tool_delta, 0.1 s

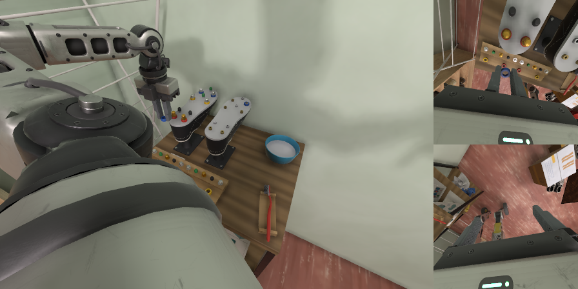R 431 268 -130, 0 100 0, 53 0 -85, 110. L -165 324 467, 0 100 0, 93 0 -37, 20. Base. Head 58 44. Camera 531, 0 69 72, 100 0 0

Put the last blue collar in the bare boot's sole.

R500500500500500500500 L548527500500500500480 B500500500
